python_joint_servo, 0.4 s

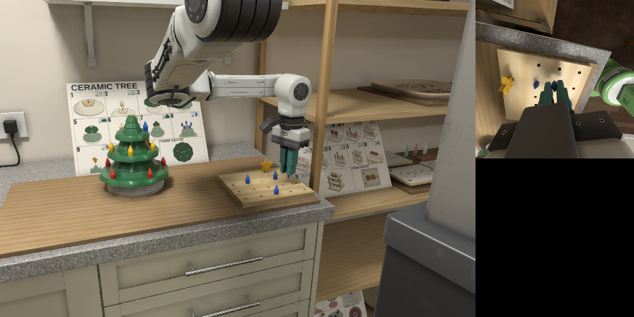R joints -1 65 95 95 -65 -87 -17, 603 -355 70, 0 0 -100, -98 -20 0, 12. Torso joints 593. Base. Camera -157 291 450, 80 -50 -34, -52 -85 2
arm.servo_j([-0.022, 1.137, 1.659, 1.661, -1.131, -1.525, -0.301])
arm.gripper.move(0.012)
torso.move(0.593)
base.move(0.000, 0.000, 0.000)

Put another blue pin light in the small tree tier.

arm.servo_j([-0.288, 1.192, 1.686, 1.837, -1.175, -1.559, -0.274])
arm.gripper.move(0.010)
